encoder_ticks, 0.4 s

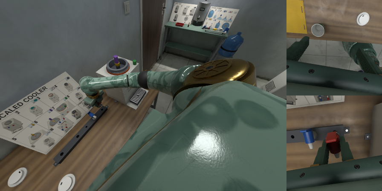R joints 54 23 -63 77 76 -96 59, 541 -144 116, 19 4 -98, 27 -96 1, 25. L joints 40 100 -33 130 130 -104 67, 302 415 347, 1 0 -100, 0 -100 0, 110. Torso joints 403. Base. Camera 90 -58 671, 36 -47 -80, -79 -61 0
2663,2313,1332,2927,2907,959,2723,25,2498,3186,1669,3525,3531,863,2805,110,403,0,0,2048

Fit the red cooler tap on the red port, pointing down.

2598,2462,1332,3205,2778,1068,2726,0,2498,3187,1670,3526,3532,863,2806,110,403,0,0,2048
